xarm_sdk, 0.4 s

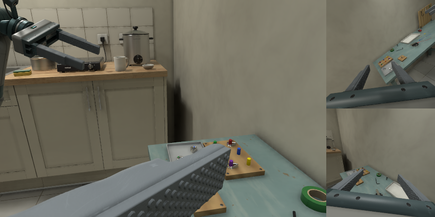R 628 -112 1099, 72 66 -22, 66 -75 -6, 128. L 444 480 1111, 90 -25 -37, -38 -87 -32, 81. Camera 543 -151 1172, 15 93 -34, 99 -17 -2
right.set_servo_cartesian([627.9, -111.9, 1098.6, -165.3, -77.0, 27.2])
right.set_gripper_position(850)
left.set_servo_cartesian([443.8, 479.9, 1110.9, -138.3, -60.7, -61.5])
left.set_gripper_position(536)

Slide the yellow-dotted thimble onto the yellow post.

right.set_servo_cartesian([628.4, -112.2, 1098.2, -165.1, -77.0, 27.0])
left.set_servo_cartesian([532.4, 439.0, 1074.2, -148.4, -61.3, -49.8])
left.set_gripper_position(205)
